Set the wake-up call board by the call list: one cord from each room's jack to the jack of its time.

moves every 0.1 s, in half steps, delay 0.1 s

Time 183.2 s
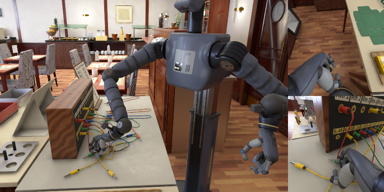C518 R443657480464586463427500569011t517528606i518565608m507544574r490540566l479539559e458571539 L593614404447582520467458585011t518471607i518434607m506457574r490459566l479461560e666583473

R484508529i500501500
R486510525
R491514517
R496518510
R498520507i499501501
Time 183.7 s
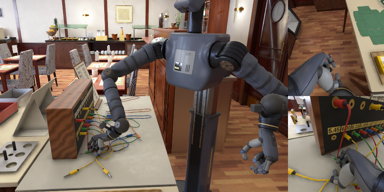C518 R440659486465586463427500569011t517528606i518565607m507544574r490540566l479539559e456571544 L593614405447582520467458585011t518471607i518434607m506457574r490459566l479461560e666583473

R499522504
R499522504
Ri498503503
hold
Ri497504504
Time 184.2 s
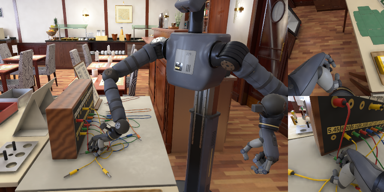C518 R439660486463585463427498569010t517528606i519563606m507544574r490540566l479539559e457571544 L594614405447582520467458585011t518471607i518434607m506457574r490459566l479461560e666583473

R501520504r500501501
R508506511i497505505
R514492520496500493500
R517476526496500493500
R519462526
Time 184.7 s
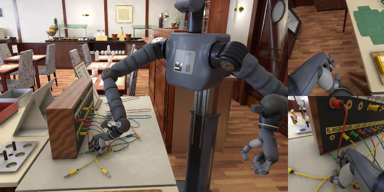C518 R441659487464586463427499568011t517528606i517566609m507544574r490541566l479539559e456570546 L593614404447582520467458584011t518471607i518434607m506457574r490459566l479461560e666583473

R519464523
R514476517499500499500i500498498r500500499
R506488509i501497497
R500496503
hold
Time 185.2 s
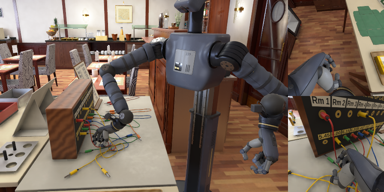C518 R445652493466586462427502568012t517528606i517567609m507544574r490541566l479539559e452566551 L593614404447582520467458585011t518471607i518434607m506457574r490459566l479461560e666583473

hold
hold
hold
R496502496500504500500
R494502491500510500500
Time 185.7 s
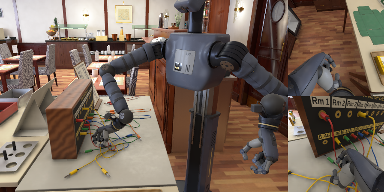C518 R445652493467586462427502568011t517528606i518566608m507544574r490541566l479539559e452566551 L593614404447582520467458585011t518471607i518434607m506457574r490459566l479461560e666583473

R492502489500514500500
R489502489501516501500
R489502489501516501500
R490502487500518500500
R489504486500520500500
